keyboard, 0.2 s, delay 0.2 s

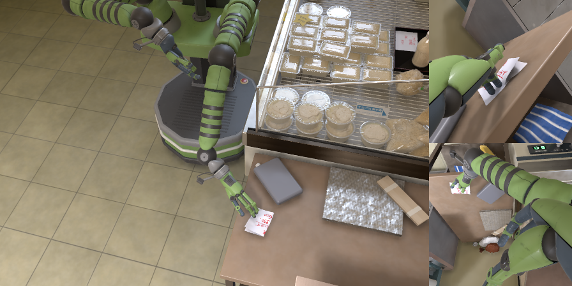R -132 1046 1133, 67 -2 -74, 27 94 22, 38, tips 16 3 146, 16 79 144, 7 33 81. L 22 1568 910, 38 89 -24, -58 43 70, 0, tips 63 -122 85, 23 -110 143, 6 -104 144. Camera 2183, -5 79 62, 100 6 0

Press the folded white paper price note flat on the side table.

L> middle 2 4 0
